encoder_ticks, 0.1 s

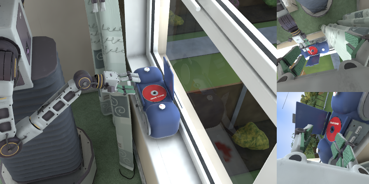R joints -17 11 -14 138 -17 -50 -67, 536 -190 218, 95 1 -32, -32 1 -95, 64. L joints 130 24 -94 97 -52 98 -105, 430 -3 529, 0 0 -100, 0 100 0, 112. Torso joints 336. Camera 339 -1112 1101, 16 69 -70, 97 -24 -1
1854,2169,1887,3613,1852,1475,1282,64,3532,2321,977,3154,1458,3158,848,112,336

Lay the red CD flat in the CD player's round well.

1841,2173,1884,3639,1846,1465,1281,82,3532,2321,977,3154,1458,3158,847,112,336
